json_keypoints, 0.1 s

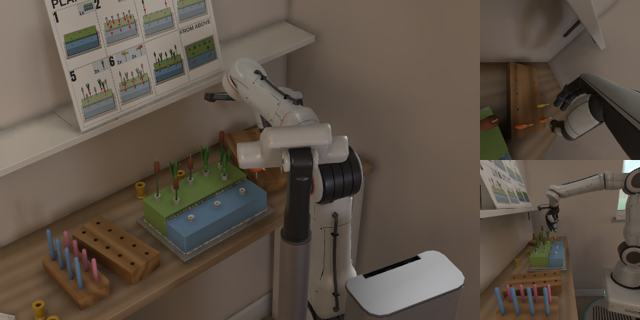R 576 -156 136, -13 -19 -97, 68 -73 6, 35, tips 21 38 177, 34 94 178, 8 94 178, -14 57 94, -31 56 85. Base. Camera -924 670 1292, 74 -35 -58, -43 -90 0
{"arm": {"points": [591.8, -132.4, 253.1, 558.0, -135.7, 134.8, 595.0, -175.6, 138.0], "thumb": [21.2, 38.4, 176.5], "index": [33.6, 94.0, 178.4], "middle": [8.5, 94.4, 177.8], "ring": [-13.7, 56.7, 93.9], "little": [-30.5, 55.6, 84.8]}, "base": [0.0, 0.0, 0.000]}

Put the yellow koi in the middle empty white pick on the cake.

{"arm": {"points": [620.1, -137.8, 226.4, 584.0, -146.4, 109.1, 623.3, -184.2, 112.5], "thumb": [21.2, 37.7, 176.5], "ring": [-13.8, 56.6, 93.9], "little": [-30.3, 55.6, 85.0]}, "base": [0.1, -0.1, 0.000]}
